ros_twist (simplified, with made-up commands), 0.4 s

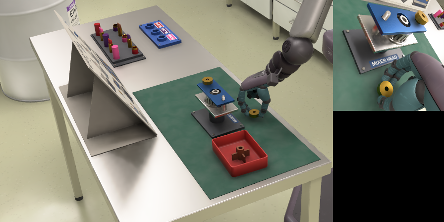R 458 44 25, 0 0 -100, 61 -79 0, 22, tips 15 27 124, 24 64 125, 6 65 125, -10 40 63, -21 39 57. Base. Camera 1104 1179 903, -27 -79 -55, -92 38 -10

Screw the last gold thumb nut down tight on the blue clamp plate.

twist: {linear: {x: 0.010, y: 0.000, z: 0.177}, angular: {x: 0.00, y: 0.00, z: 0.44}}
gripper: {position: 0.007}
thumb: {thumb_x: 0.002, thumb_y: 0.010, thumb_z: -0.004}
index: {index_x: -0.002, index_y: -0.007, index_z: -0.003}
middle: {middle_x: 0.000, middle_y: -0.006, middle_z: -0.002}
ring: {ring_x: 0.000, ring_y: 0.000, ring_z: -0.006}
little: {little_x: -0.002, little_y: 0.001, little_z: -0.006}
cmd_vel: {linear: {x: 0.000, y: 0.000}, angular: {z: 0.000}}
